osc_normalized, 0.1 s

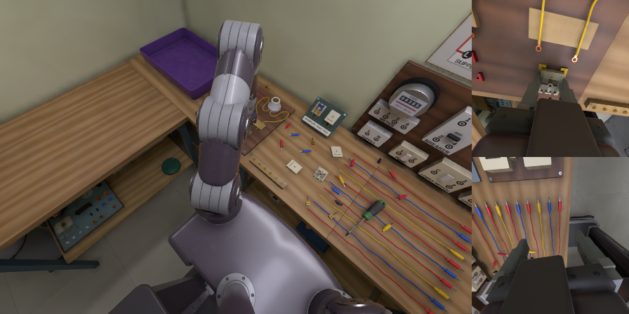R 347 -428 172, 1 0 -100, -99 -13 -1, 94. L 373 397 27, -7 0 -100, 0 -100 -1, 41. Base. Camera -12 46 728, 34 34 -88, 71 -70 0

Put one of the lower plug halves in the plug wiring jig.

[0.000, 0.000, 0.000, 0.000, 0.000, 0.000, -1.00, 0.009, 0.000, -0.002, 0.003, -0.006, 0.001, 0.26, 0.000, 0.000, 0.000]
